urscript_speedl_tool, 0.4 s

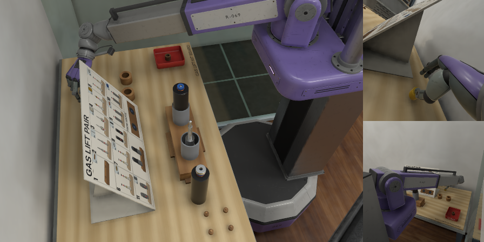R -360 906 816, -3 93 -37, -27 -37 -89, 38, tips 15 21 122, 23 74 123, 6 74 123, -9 31 78, -18 32 70. Base. Camera 1709, 0 79 61, 100 1 0

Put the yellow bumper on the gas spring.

speedl(in_tool([0.038, -0.139, -0.032, 0.25, 0.16, 0.39]), a=5)
rq_move(150)
set_thumb([0.000, 0.000, 0.000])
set_index([0.000, 0.000, 0.000])
set_middle([0.000, 0.000, 0.000])
set_ring([0.000, 0.000, 0.000])
set_little([0.000, 0.000, 0.000])
set_base([0.000, 0.000, 0.000])
